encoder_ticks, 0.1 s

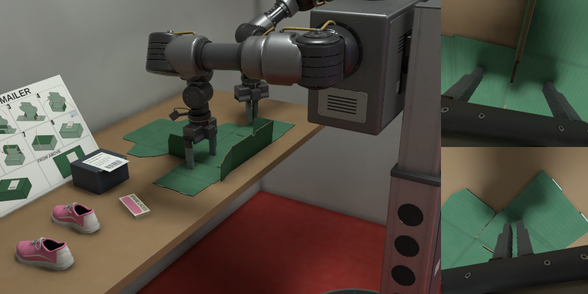R joints 97 23 -125 95 -58 4 16, 528 -217 36, 0 0 -100, -58 -82 0, 9. L joints 88 10 -114 88 -65 -1 -13, 517 96 15, 1 0 -100, -2 -100 0, 100. Torso joints 713. Base. Camera -397 1262 730, 53 -74 -42, -82 -57 -5
3149,2314,627,3130,1392,2091,2232,9,3053,2160,749,3046,1303,2039,1900,100,713,0,0,2048

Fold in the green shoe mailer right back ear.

3144,2283,603,2995,1407,2161,1888,7,3035,2153,738,3023,1315,2035,1884,100,713,0,0,2048
